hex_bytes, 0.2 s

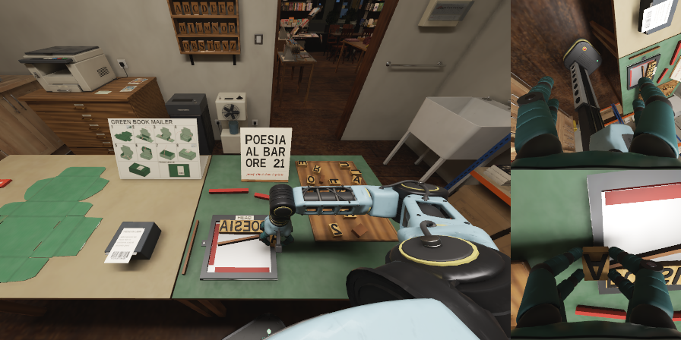R 71 587 259, 1 100 0, -100 1 8, 33, tips 19 -25 130, 19 24 131, -19 25 131, -19 -24 131. L -474 305 -89, 35 92 16, 28 -27 92, 112, tips 19 66 131, 19 -66 131, -19 -66 131, -19 66 131. Base. Camera 654, 0 70 72, 100 0 0

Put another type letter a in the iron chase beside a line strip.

85094C82E80F80D792D5F8008008008008008008008008008008008008087FB800800800800000800800800800800800800800800800800800800800800
